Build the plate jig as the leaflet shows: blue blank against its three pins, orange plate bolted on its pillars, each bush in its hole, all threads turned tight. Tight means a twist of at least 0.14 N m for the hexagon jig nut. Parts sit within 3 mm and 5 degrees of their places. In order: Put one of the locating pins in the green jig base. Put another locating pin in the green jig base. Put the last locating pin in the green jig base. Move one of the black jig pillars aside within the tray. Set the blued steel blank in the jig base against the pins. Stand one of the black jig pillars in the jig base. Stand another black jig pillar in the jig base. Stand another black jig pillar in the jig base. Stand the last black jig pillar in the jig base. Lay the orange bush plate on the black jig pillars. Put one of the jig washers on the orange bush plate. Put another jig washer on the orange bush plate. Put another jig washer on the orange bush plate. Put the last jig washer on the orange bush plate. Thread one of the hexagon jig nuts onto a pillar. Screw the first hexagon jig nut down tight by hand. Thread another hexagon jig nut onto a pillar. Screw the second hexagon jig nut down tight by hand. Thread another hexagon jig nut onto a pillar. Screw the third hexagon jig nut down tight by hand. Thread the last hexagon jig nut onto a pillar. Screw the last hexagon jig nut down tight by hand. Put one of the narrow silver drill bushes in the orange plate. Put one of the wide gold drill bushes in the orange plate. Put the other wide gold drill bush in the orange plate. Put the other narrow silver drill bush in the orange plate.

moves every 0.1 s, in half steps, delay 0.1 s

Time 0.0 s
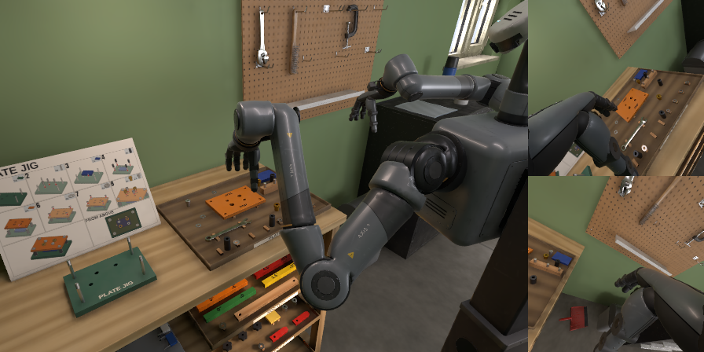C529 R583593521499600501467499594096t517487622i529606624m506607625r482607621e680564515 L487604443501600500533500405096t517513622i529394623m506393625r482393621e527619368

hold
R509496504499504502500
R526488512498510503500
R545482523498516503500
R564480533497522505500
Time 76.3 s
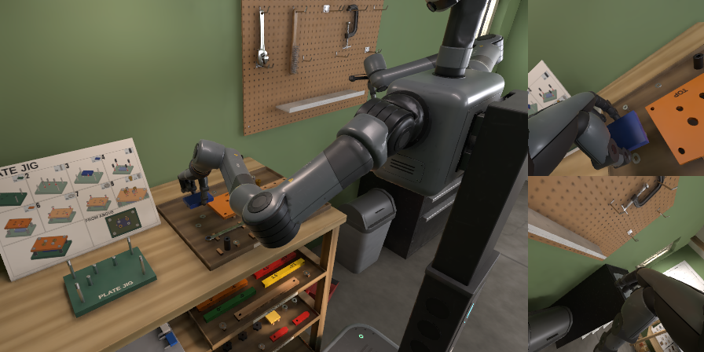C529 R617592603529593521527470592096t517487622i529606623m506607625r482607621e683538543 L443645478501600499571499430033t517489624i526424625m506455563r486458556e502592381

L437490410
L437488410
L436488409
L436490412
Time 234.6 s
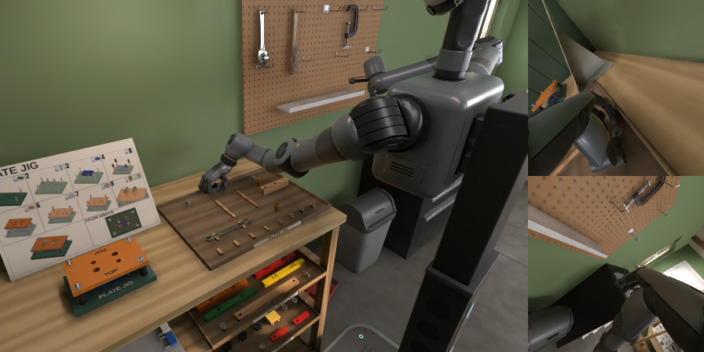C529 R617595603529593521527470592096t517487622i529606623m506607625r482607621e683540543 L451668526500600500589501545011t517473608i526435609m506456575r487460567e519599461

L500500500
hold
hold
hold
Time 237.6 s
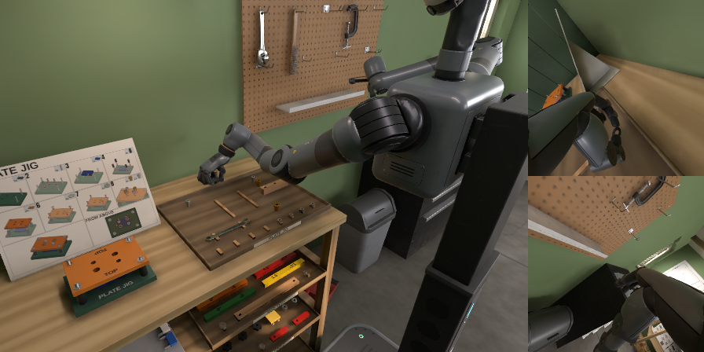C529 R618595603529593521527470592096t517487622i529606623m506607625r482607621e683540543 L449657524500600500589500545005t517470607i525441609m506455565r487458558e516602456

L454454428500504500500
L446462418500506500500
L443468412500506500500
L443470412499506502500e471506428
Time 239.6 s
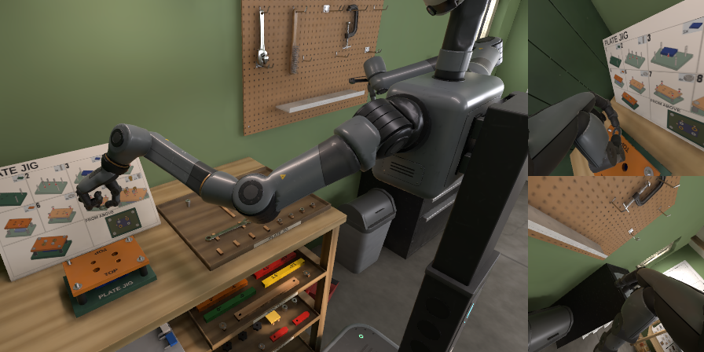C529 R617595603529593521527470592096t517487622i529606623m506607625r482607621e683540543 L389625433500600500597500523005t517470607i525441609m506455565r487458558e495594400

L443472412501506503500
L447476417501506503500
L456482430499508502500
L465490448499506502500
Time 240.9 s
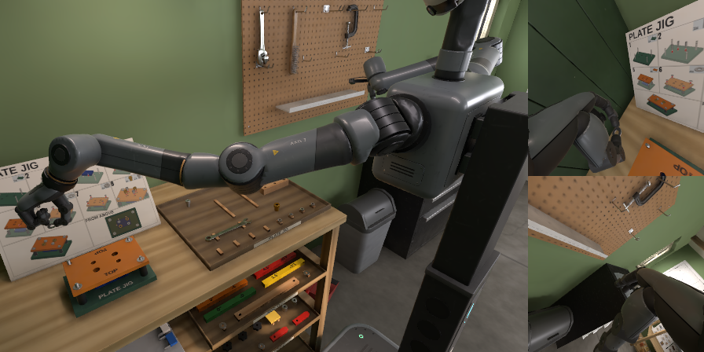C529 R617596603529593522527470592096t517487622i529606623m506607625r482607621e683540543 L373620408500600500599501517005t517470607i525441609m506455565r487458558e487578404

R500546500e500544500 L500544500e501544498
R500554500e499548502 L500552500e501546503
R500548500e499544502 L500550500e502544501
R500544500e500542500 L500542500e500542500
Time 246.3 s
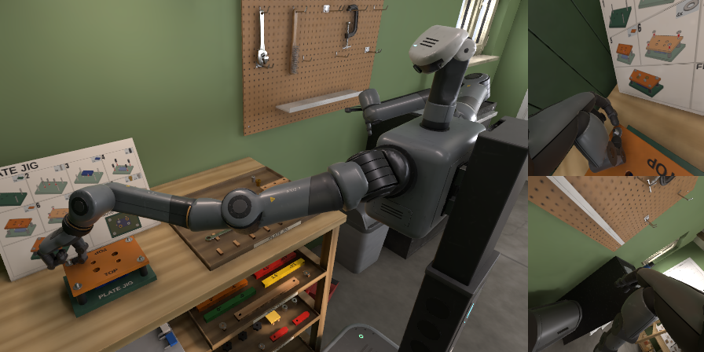C529 R617624603529593521527470592096t517487622i529606623m506607625r482607621e683569543 L373653411499600500599501517010t517473607i525437609m506456566r487458559e487607407

Lm500500505r500501505
hold
Lm500500502r500500502
Lm500500501
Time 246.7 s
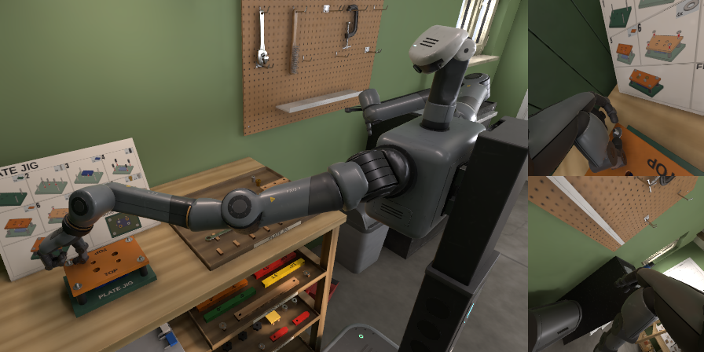C529 R617624603529593521527470592096t517487622i529606623m506607625r482607621e683569543 L373653411499600500599501517013t517474607i526433609m506456574r487460566e487607407

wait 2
R500494500e500494500 L501494498e500494500
R500482500e500484500 L501484498e500482500
R500470500e500470500 L500470500e500470500
R501462498e500460500 L500460500e500462500
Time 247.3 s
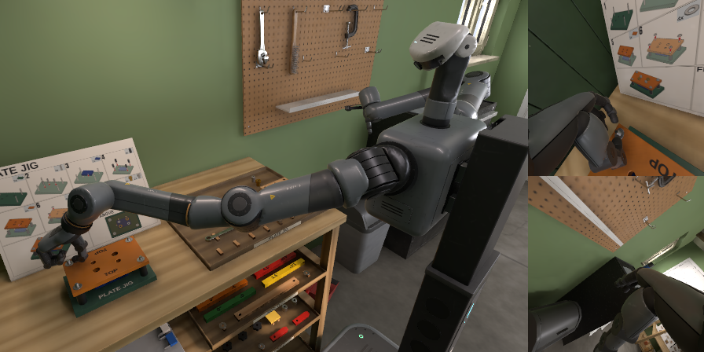C529 R617622603529593521527470592096t517487622i529606623m506607625r482607621e683567543 L373650411500600499599501517013t517474607i526433609m506456574r487460567e487605407

R501452498e501456498 L500450500e499456497
R503446499e501454498 L500446500e499454497
R502452501e501456498 L500452500e500456500
R500456500e500458500 L500456500e500458500
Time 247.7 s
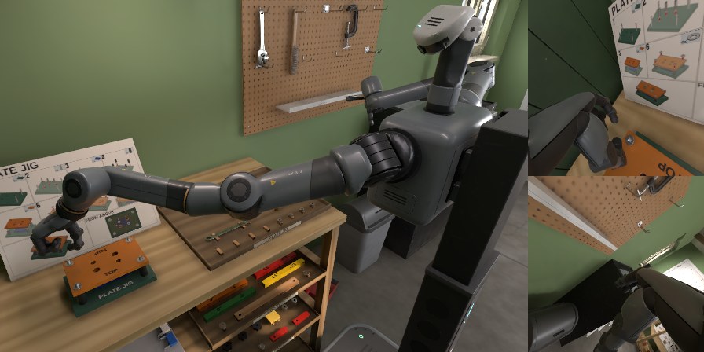C529 R617611603529593522527470592096t517487622i529606623m506607625r482607621e683558543 L372640411499600500599501517013t517474607i526433609m506456574r487460567e487596407

R500462500e499460502 L500462500e500462500
R500464500e500462500 L500464500e500462500
R500462500e500462500 L500462500e500462500
R500462500e500462500 L500460500e500462500
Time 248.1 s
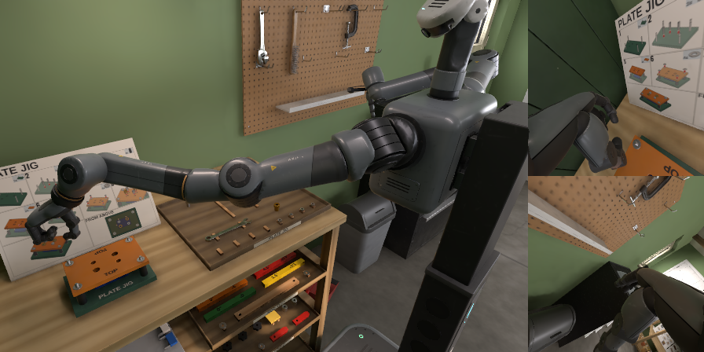C529 R617603603529593521527470592096t517487622i529606623m506607625r482607621e683550543 L372631411499600499599501517013t517474607i526433609m506456574r487460567e487588407

R500462500e500464500 L502462501e500464500
R500462500e500462500 L502462501e500462500
R500462500e500460500 L501464498e500460500
R500458500e500458500 L501458498e500458500
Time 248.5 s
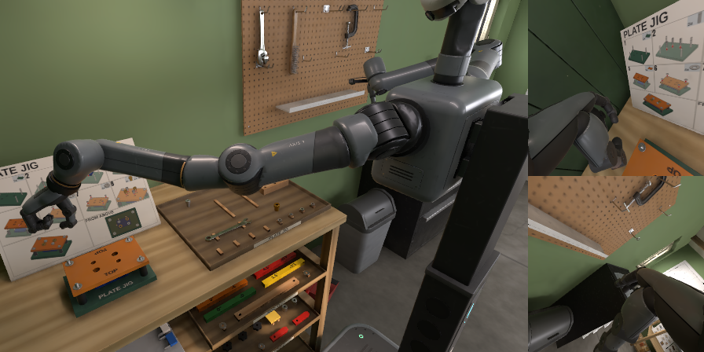C529 R617594603529593521527470592096t517487622i529606623m506607625r482607621e683541543 L373623411499600500599501517013t517474607i526433609m506456574r487460567e487580407

R501456498e500456500 L500454500e500456500
R501458498e500458500 L500456500e500456500
R500458500e500458500 L500458500e500458500
R502462501e500460500 L500462500e500460500
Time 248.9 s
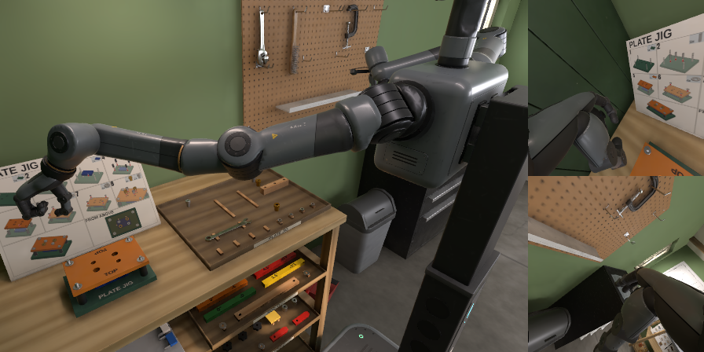C529 R617585603529593521527470592096t517487622i529606623m506607625r482607621e683532543 L373614411499600500599501517013t517474607i526433609m506456574r487460567e487570407

R500466500e500462500 L500466500e501462503
R500478500e499468502 L500478500e501468503
R500490500 L500490500e501482503
hold
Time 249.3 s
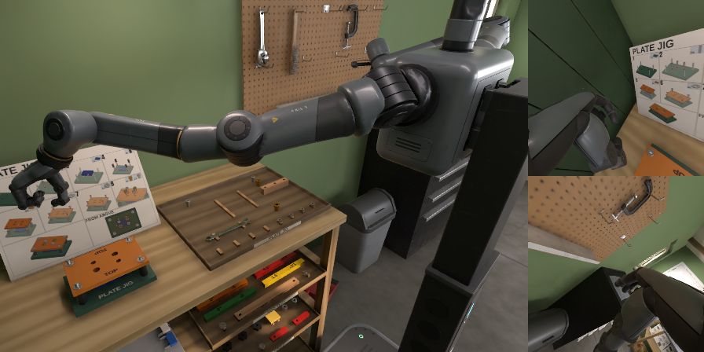C529 R617579603529593521527470592096t517487622i529606623m506607625r482607621e683524543 L373608411499600499599501517013t517474607i526433609m506456574r487460567e487562407

hold
hold
hold
L514502507t501498500i500502500
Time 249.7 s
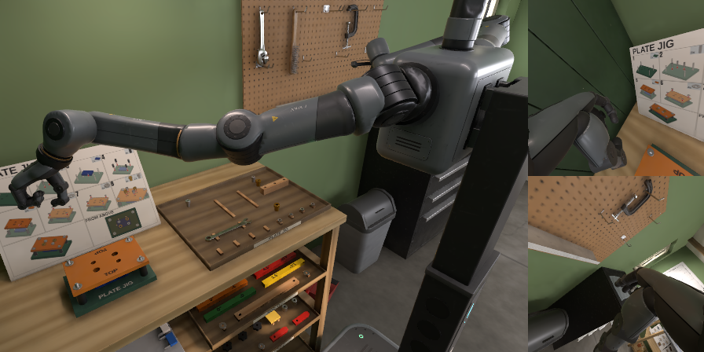C529 R617579603529593521527470592096t517487622i529606623m506607625r482607621e683524543 L372608411499600500599501517013t517474607i526433609m506456574r487460567e487562407

L531506516t501499500i500501500
L548510522t501497499i500503499m500500498r500500498
L559512530500502500500t500499500i500501500m500500501r500500501
L572516536500516500500t500499500i500502500m500501500r500500499
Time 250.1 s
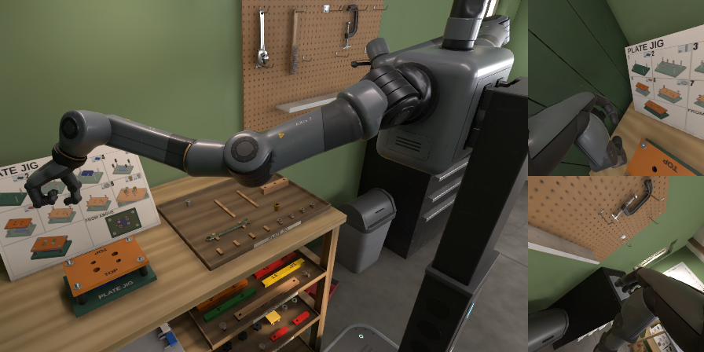C529 R617579603529593521527470592096t517487622i529606623m506607625r482607621e683524543 L380610415499600499599501517010t518472607i526435608m506456574r487460566e491570399

L580520542500530500500m500500501r500500501
L584522544499536497500
L583522546499536497500t500497499i500503499m500500498r500500498
L581522544501536498500t499500500i500501500m500500501r500500501
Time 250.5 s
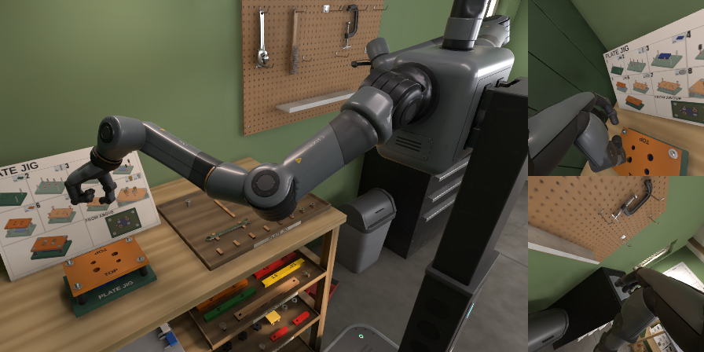C529 R617579603529593521527470592096t517487622i529606623m506607625r482607621e683524543 L397614424499600499600501496009t518472607i525437609m506456575r487460566e501580385

L583524546501536498500t500498499i500502499m500500499r500500499
L583522546501536498500t500500501i500499501m500500501r500500501e541514460
L584524547499538497500t500500501
L583522546499538497500
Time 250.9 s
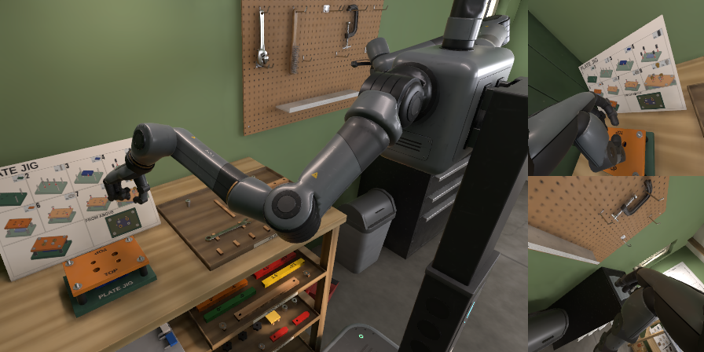C529 R617579603529593521527470592096t517487622i529606623m506607625r482607621e683524543 L415619433499600499596501470007t517470607i525438609m506456574r487460566e511585376

L581522544501536498500i500499500
L583524546501536498500
L583524546501538498500
L583524546501538498500
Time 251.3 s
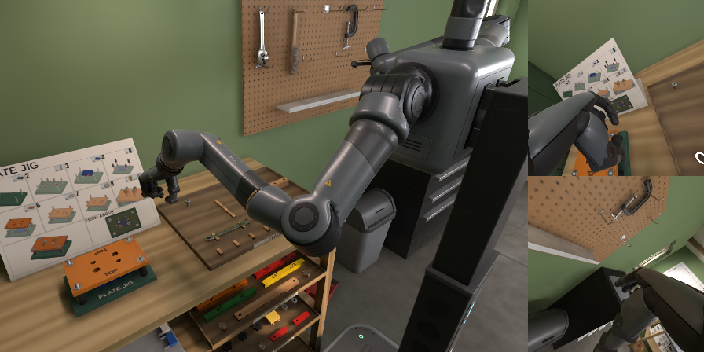C529 R617579603529593521527470592096t517487622i529606623m506607625r482607621e683524543 L433624442499600499584501446008t517471608i525437609m506456575r487460566e519588370

L583524546500536500500
L583524546500536500500
L583524546499536497500
L583524546499536497500
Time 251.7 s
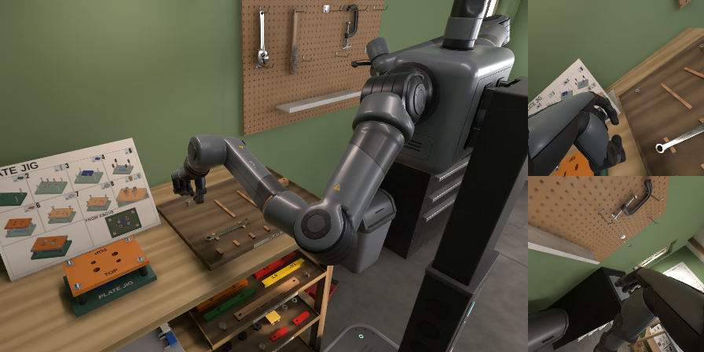C529 R617579603529593521527470592096t517487622i529606623m506607625r482607621e683524543 L451629452499600500567501425008t517471608i525437609m506456575r487460566e525589366

L581522544501536498500
L581522544501536498500
L581522544500536500500
L581522544500536500500
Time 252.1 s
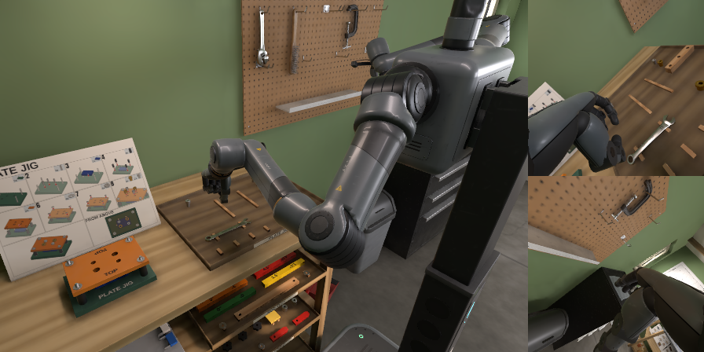C529 R617579603529593521527470592096t517487622i529606623m506607625r482607621e683524543 L468633461499600500545500410008t517471608i525437609m506456575r487460566e527588364

L581522544501536498500
L583522546501536498500
L581524544498534499500
L584524544498534499500
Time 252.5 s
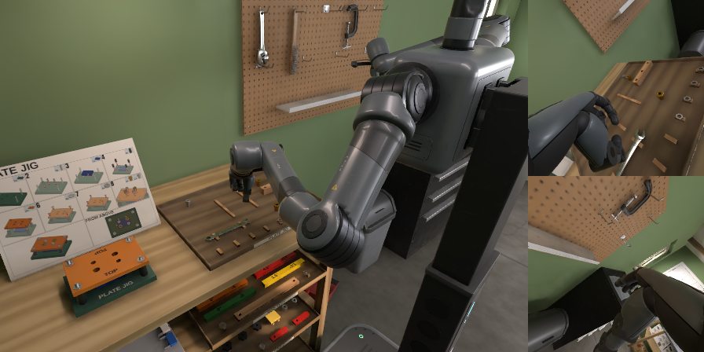C529 R617579603529593521527470592096t517487622i529606623m506607625r482607621e683523543 L486638471499600500519500402008t517471608i525437609m506456575r487460566e526589365

L583522546501536498500
L581522544501536498500
L581522544501536498500
L582522543501536498500
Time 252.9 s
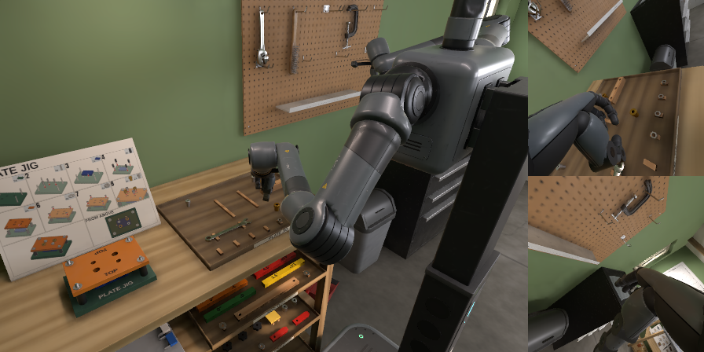C529 R617579603529593521527470592096t517487622i529606623m506607625r482607621e683523543 L504643480499600500493500400008t517471608i525437609m506456575r487460566e523591369

L582522543501534498500
L581524544500534500500
L579528543498536499500
L567530537499536497500
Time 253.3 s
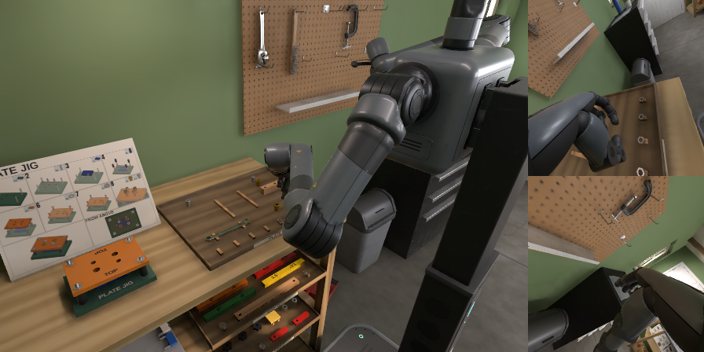C529 R617579603529593522527470592096t517487622i529606623m506607625r482607621e683523543 L522648490499600500467499406008t517471608i525437609m506456575r487460566e521595378

L554532531501536498500e490518544
L537534520501534498500
L524534511501534498500
L509530504501536498500
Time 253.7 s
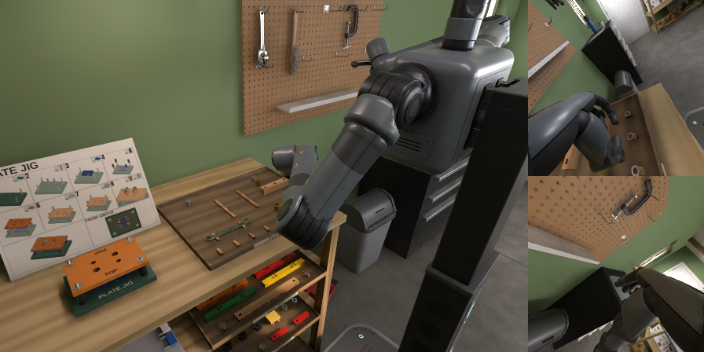C529 R617579603529593521527470592096t517487622i529606623m506607625r482607621e683524543 L533656495499600500443499418008t517471608i525437609m506456575r487460566e518599387

L502524501501534498500
L497518501500520500500
L500512500
L500506500
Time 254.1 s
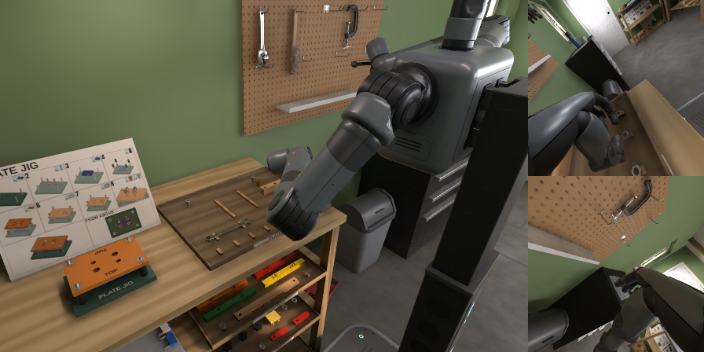C529 R617579603529593521527470592096t517487622i529606623m506607625r482607621e683524543 L533661496499600500428500430008t517471608i525437609m506456575r487460566e513597393

L501504498
hold
hold
hold
hold
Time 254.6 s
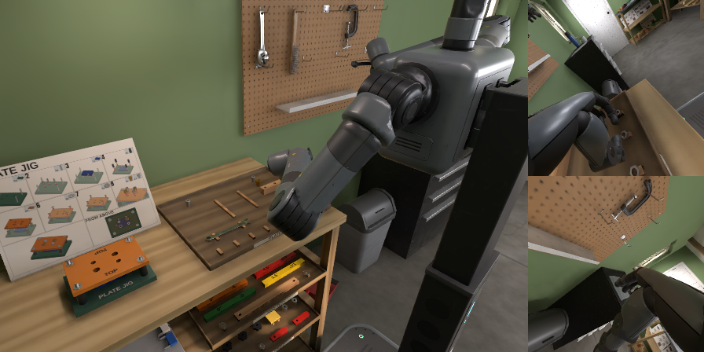C529 R617579603529593521527470592096t517487622i529606623m506607625r482607621e683524543 L533661495500600500429500430008t517471608i525437609m506456575r487460566e514598393

hold
L500500500
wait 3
L498504499
L499508497
